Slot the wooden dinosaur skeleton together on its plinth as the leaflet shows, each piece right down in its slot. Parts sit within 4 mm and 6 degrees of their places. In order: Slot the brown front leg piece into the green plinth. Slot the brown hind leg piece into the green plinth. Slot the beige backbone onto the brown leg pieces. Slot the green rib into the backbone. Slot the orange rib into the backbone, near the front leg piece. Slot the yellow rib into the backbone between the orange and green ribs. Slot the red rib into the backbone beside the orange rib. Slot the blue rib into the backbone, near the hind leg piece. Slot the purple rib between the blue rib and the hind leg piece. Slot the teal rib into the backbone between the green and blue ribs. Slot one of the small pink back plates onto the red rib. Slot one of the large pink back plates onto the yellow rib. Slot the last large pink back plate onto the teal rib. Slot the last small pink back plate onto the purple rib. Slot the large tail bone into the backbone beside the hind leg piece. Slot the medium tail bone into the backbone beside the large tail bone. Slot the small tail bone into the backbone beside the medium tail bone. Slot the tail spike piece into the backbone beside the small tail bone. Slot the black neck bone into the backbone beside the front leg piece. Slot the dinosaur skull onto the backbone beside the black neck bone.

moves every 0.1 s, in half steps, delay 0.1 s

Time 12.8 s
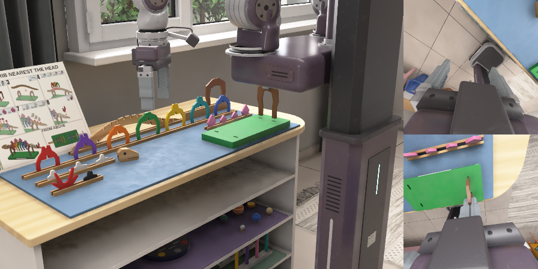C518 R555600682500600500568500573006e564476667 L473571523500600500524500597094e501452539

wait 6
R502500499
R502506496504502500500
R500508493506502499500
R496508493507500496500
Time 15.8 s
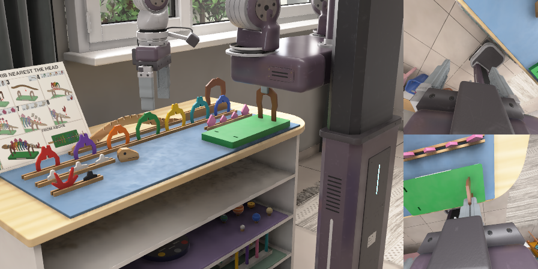C518 R554603680502600504569496572006e563479663 L473571523500600500524500597094e501452539

R506502506498500504500
R504500502498500501500
hold
hold
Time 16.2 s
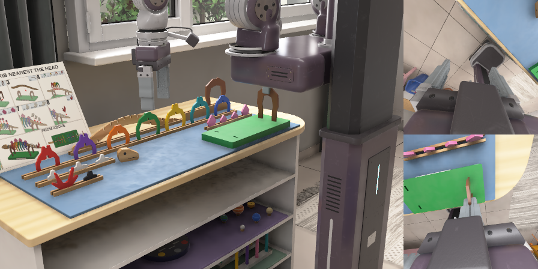C518 R555604681499600501569500573006e561478671 L473571523500600500524500597094e501452539

hold
R501500502
R500504504
R500508504
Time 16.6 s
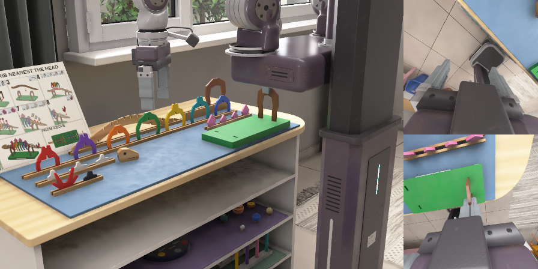C518 R555604681499600501569500573006e561478671 L473571523500600500524500597094e501452539

R501508502
R501506502e505508497 Le499500498
hold
hold
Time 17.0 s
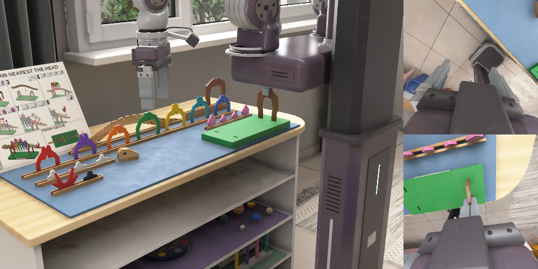C518 R555606681499600501569500573006e561480672 L473571523500600500524500597094e501452539

hold
R501500502501500502514
R501500502500500500511
R503500501500500500500
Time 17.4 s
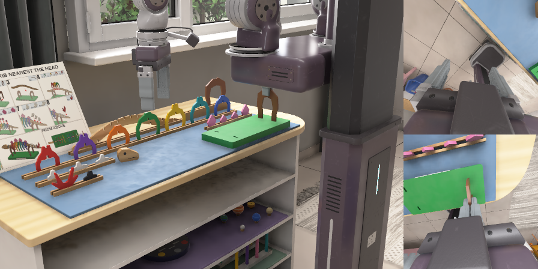C518 R554606681499600501569500573019e561480671 L473571523500600500524500597094e501452539

hold
hold
hold
R502496499
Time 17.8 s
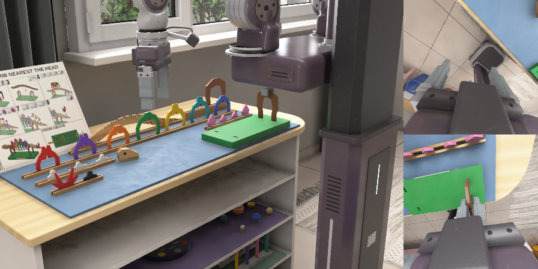C518 R555606681499600501569500573017e561480671 L473571523500600500524500597094e501452539

R502478499e502478499 Le501500502
R501458502500502500500e502460496 Le502500503
R491448512500510500500e502454496 Le502500503
R478446525498522501500
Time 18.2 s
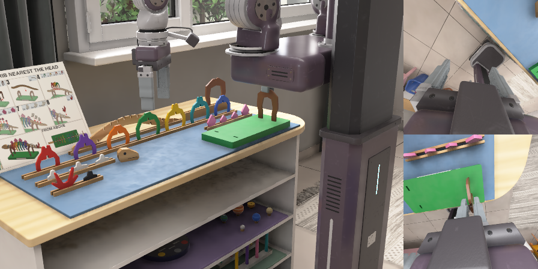C518 R555601681499600501569500572017e562475671 L473571523500600500524500597094e501452539

R458450546498544501500
R439458569498562501500
R429470580498570501500
R427480584498572501500
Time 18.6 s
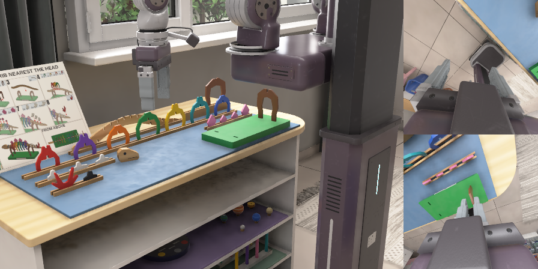C518 R546590691499600501588501547017e561469670 L473571523500600500524500597094e502453539

R427488584499572503500
R427494584501574502500
R428500583501574502500
R429508580502572503500
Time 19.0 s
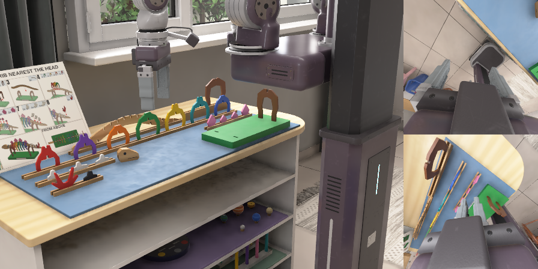C518 R529588710499600500600501493017e555476676 L473571523500600500524500597094e502452539

R433516575502568503500
R441524568502560503500
R455530553502546503500
R469534537504532502500
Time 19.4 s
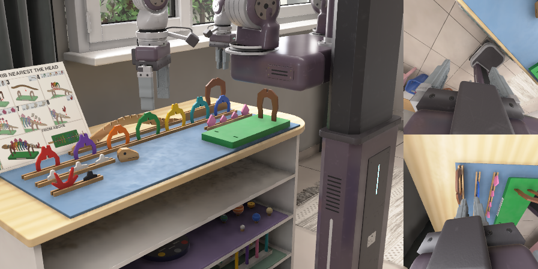C518 R514591727498600500583502444017e549492683 L473571523500600500524500597094e502452539

R483530522504518502500
R493522509502508503500
hold
hold
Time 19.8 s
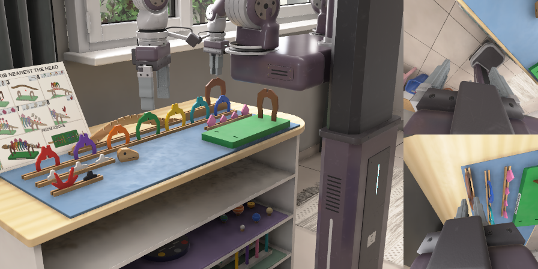C518 R509597732498600501572503431017e546502686 L473571523500600500524500597094e502452539

hold
hold
R502500499
hold
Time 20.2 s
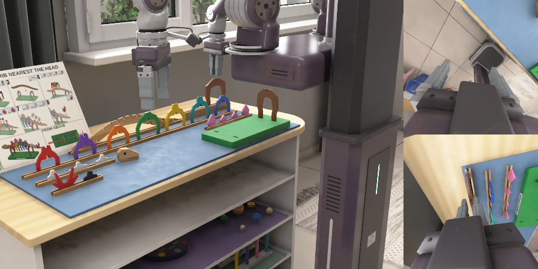C518 R509598732497600502573504431017e546502686 L473571523500600500524500597094e502452539

hold
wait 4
R502498499500500500507
hold
hold
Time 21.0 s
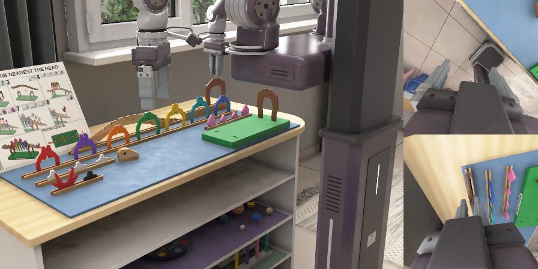C518 R509598732497600502573504431024e546502686 L473571523500600500524500597094e502452539

hold
R503502498
R505510497502500499500
R505518497
R503522498
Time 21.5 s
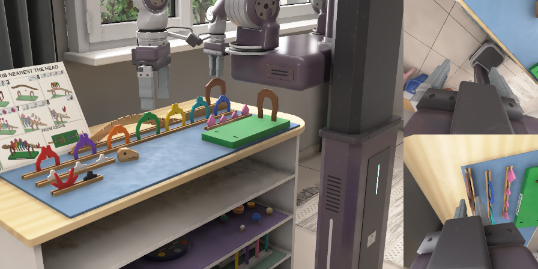C518 R510599732497600502573503431024e546503686 L473571523500600500524500597094e502452539

R502524499
R500522500
R500518500
R502512499
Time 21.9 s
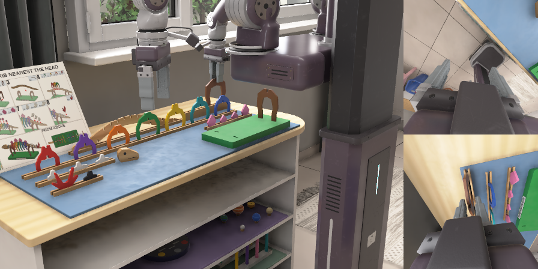C518 R510604732498600503573503431024e545507686 L473571523500600500524500597094e502452539

R503506501
hold
hold
hold
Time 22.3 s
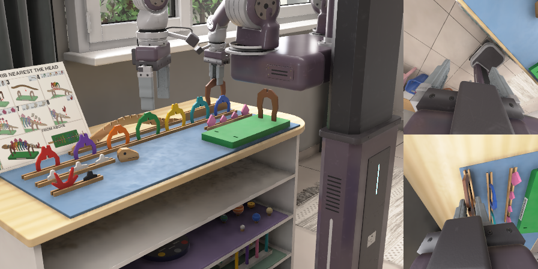C518 R510606732498600503573504431024e545508686 L473571523500600500524500597094e502452539

R502498499500498500477
hold
hold
hold
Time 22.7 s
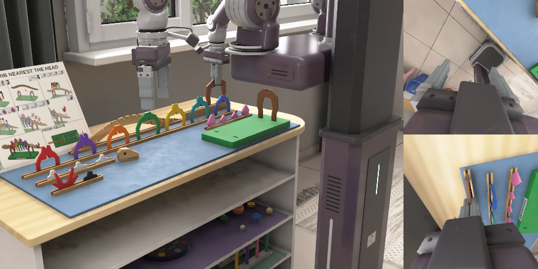C518 R510606732498600503573504432006e545508686 L473571523500600500524500597094e502452539

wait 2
R502476499
R501452497
R502434492500496500500
R504426479500490500500
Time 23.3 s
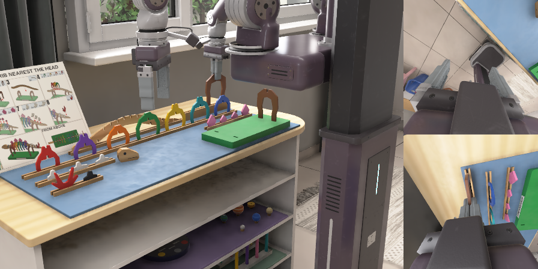C518 R510600732498600503573504432006e546504686 L473571523500600500524500597094e502452539

R506428448499476498500
R508436416497460499500
R509450394497450499500
R509464383498444497500
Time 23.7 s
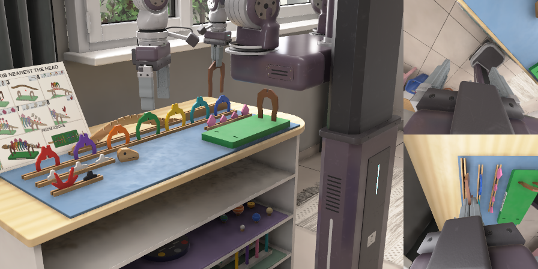C518 R511585718496600503587504451006e547486678 L473571523500600500524500597094e502452539

R510476380498442497500
R511484379496442498500
R512492376496440498500
R512498376496440498500
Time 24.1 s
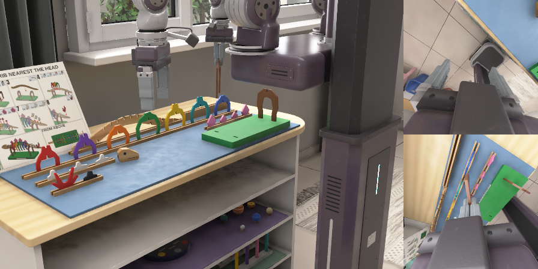C518 R512581692497600502600503492006e548472664 L473571523500600500524500597094e502452539

R510504377498440497500
R510510377498440497500
R513518378497440499500
R512526381497442499500
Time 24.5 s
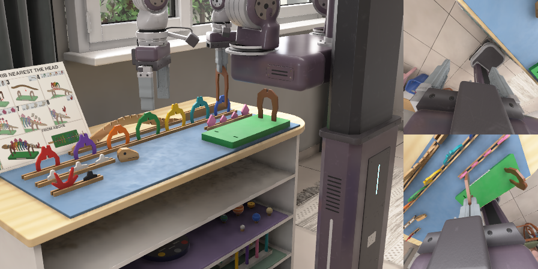C518 R514582665499600501593500537006e547466650 L473571523500600500524500597094e502452539

R511536393499448498500
R510546408499456498500
R508550435497468499500
R506550459497480499500
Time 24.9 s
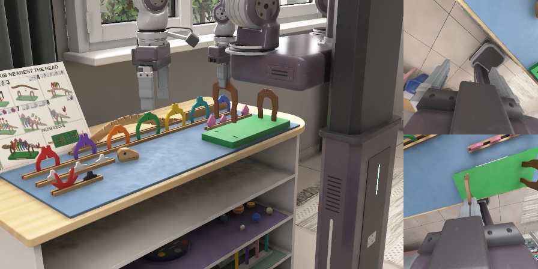C518 R516591643501600501573499568006e542469638 L473571523500600500524500597094e502452539

R503538482498490501500
R503524493
R503512498
hold
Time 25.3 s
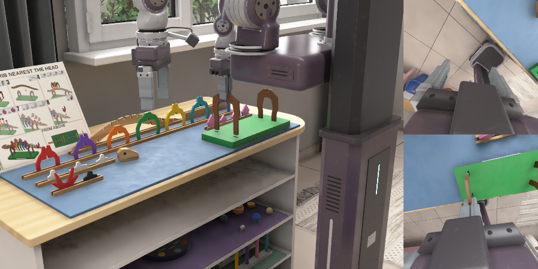C518 R516599640501600500569499573006e537475636 L473571523500600500524500597094e502452539

hold
hold
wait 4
R501498502e507500500
Re520506498 Le497498499
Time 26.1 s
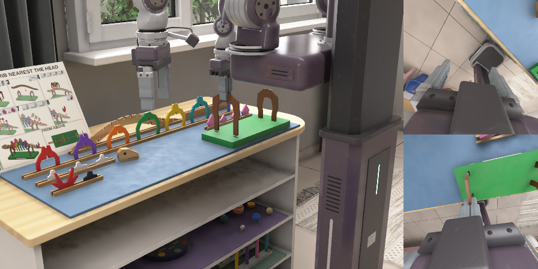C518 R516599640500600500569500573006e536475635 L473571523500600500524500597094e502452539

R503498501e527510495 Le492496495
Re527510495 Le492498495
Re529512494 Le496500498
Re527512495 Le498500497
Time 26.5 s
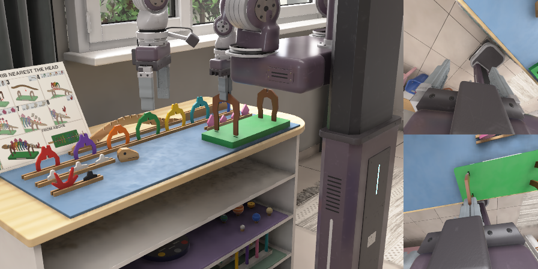C518 R516599640500600500569500573006e541477635 L473571523500600500524500597094e501452539

hold
hold
hold
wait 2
R505500504498498504500
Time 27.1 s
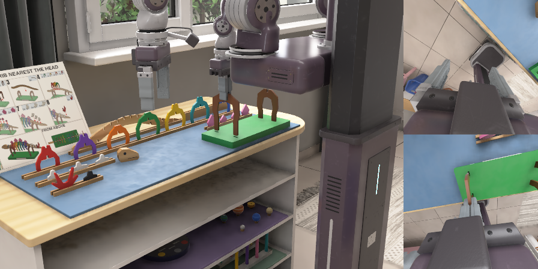C518 R516599640500600500569500573006e545479634 L473571523500600500524500597094e501452539

R508506509492498510500
R509508511490498511500
R508506509492498507500
R503504505496498505500
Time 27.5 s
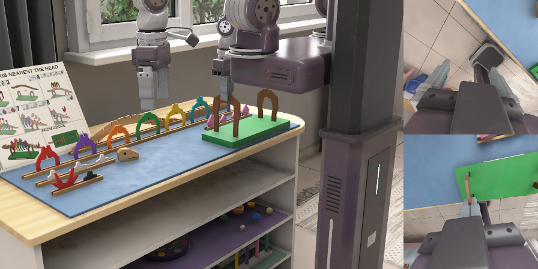C518 R517600641495600496568506573006e547479637 L473571523500600500524500597094e501452539

hold
R503502501
R504502502
R505502504
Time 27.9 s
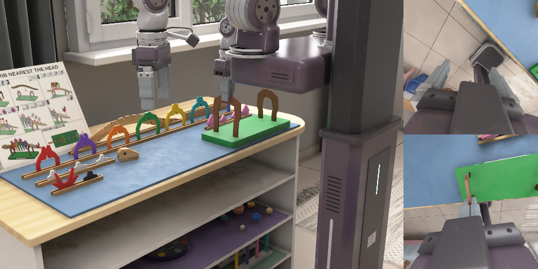C518 R518601642493600494567509574006e548480638 L473571523500600500524500597094e501452539

R506502506
R506502506
R508500505 L501498502
R507502503
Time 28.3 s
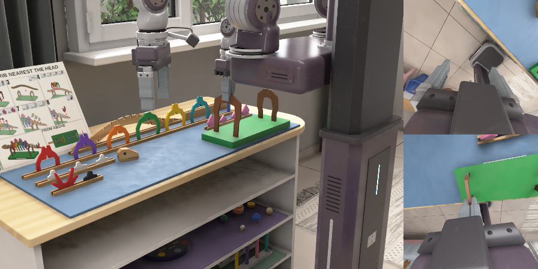C518 R518601642493600494567510574006e548480638 L473571523500600500524500597094e501452539

R507502503501502497500
R505504501501504497500
R505504501502504499500
R503502501
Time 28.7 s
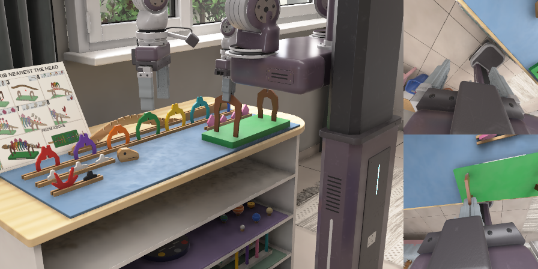C518 R518601643493600494568510572006e549480639 L473571523500600500524500597094e501452539

R502500499502502496500
R498502497506502494500
R495502491508498493500
R493502492508498493500
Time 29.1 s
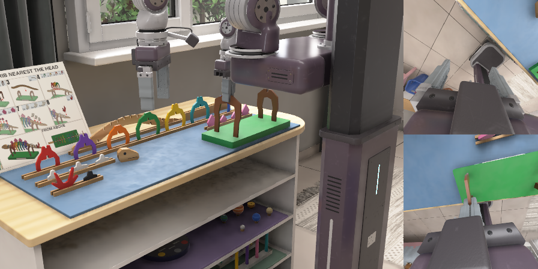C518 R518601642495600496569507572006e546480638 L473571523500600500524500597094e501452539

R493500492506500494500
R497500495502500496500
hold
hold
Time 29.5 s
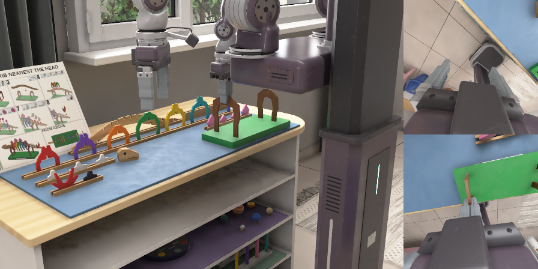C518 R516602641500600500569500573006e543480635 L473571523500600500524500597094e501452539

hold
R502502499
R501506497
R499508498
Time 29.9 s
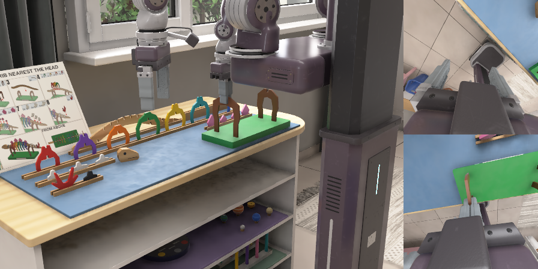C518 R516602640499600500569500573006e543481635 L473571523500600500524500597094e501452539

R500508500
R502506499
R502504499
hold
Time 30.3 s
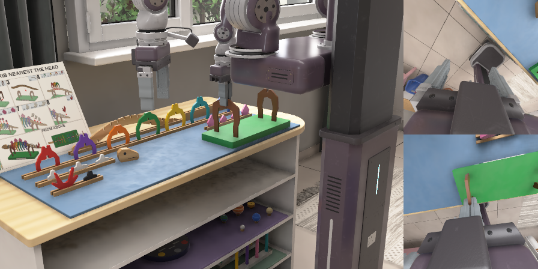C518 R516604640500600500569500573006e541482635 L473571523500600500524500597094e501452539

hold
hold
R503500501498500501514 L496486516500496500460
R503500501498500501511 L488474535500492500460
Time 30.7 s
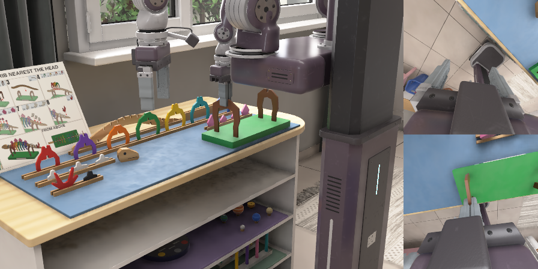C518 R516604640500600501569500573006e541482635 L473571523500600500523500597094e501452539

L475480564500486500460
R501496502 L464490587500478500461
R500476500 L457500603500474500500
R502454503 L455510611501474502500
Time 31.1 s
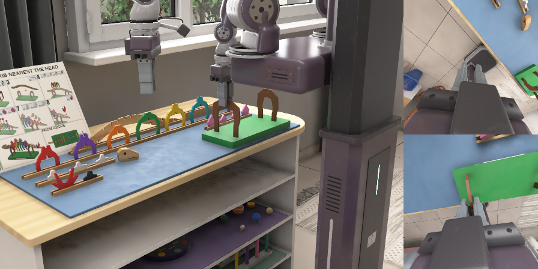C518 R516603640500600500569500573017e542482635 L466567539500600499510501599016e501450547

R511440519500502500500 L457516615503472501500
R522436540500504500500 L459518615503472501500
R535436570500506500500 L459520615503472501500
R548442595501510497500 L461524617504472502500
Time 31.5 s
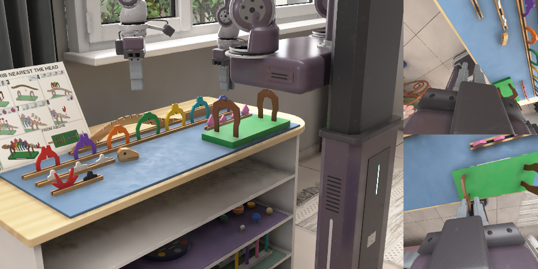C518 R519590646499600500570501571017e549473637 L456571564501600498489502599016e492454559

R557450606501512497500 L462526616504472502500
R562456607502512499500 L464528615503474501500
R567460604502512499500 L468530615503474501500
R574462600501512497500 L471534615504472502500
